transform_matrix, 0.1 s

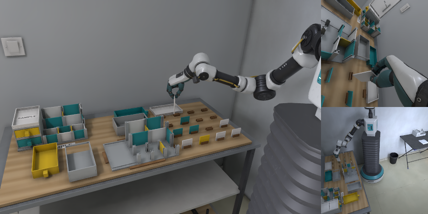R 476 -464 203, 1 -27 -96, 100 -8 3, 0, tips 15 40 124, 23 54 125, 7 55 125, -10 43 56, -22 42 51. Base. Camera 535 656 692, 1 -90 -44, -100 -3 3
matrix: 0.082 0.997 0.008 0.476 0.960 -0.077 -0.269 -0.464 -0.267 0.030 -0.963 0.203; gripper: 0.000; thumb: 0.015 0.040 0.124; index: 0.023 0.054 0.125; middle: 0.007 0.055 0.125; ring: -0.010 0.043 0.056; little: -0.022 0.042 0.051
base: 0.000 0.000 0.000

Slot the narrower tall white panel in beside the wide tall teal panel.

matrix: -0.095 0.993 0.066 0.496 0.959 0.109 -0.260 -0.425 -0.265 0.039 -0.963 0.217; thumb: 0.017 0.054 0.119; index: 0.022 0.048 0.123; middle: 0.006 0.047 0.121; little: -0.021 0.041 0.051
